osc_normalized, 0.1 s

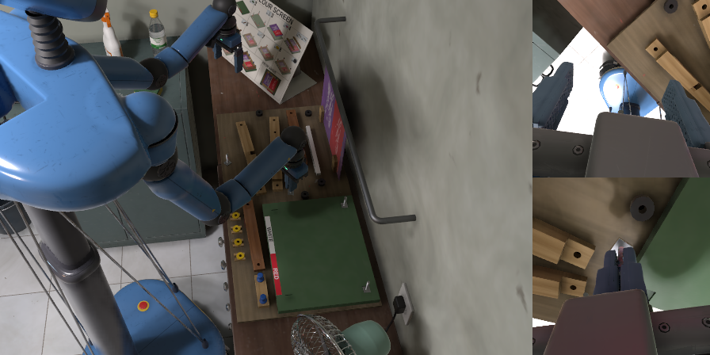R 544 -220 74, 1 1 -100, -7 -100 -1, 6. L 682 215 250, 0 0 -100, 0 -100 0, 94. Base. Camera -343 -992 1547, 45 45 -77, 71 -71 0

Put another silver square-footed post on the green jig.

[-0.140, -0.025, 0.012, 0.005, -0.001, 0.078, 1.00, 0.000, 0.000, 0.000, 0.000, 0.000, 0.000, -1.00, 0.000, 0.000, 0.000]
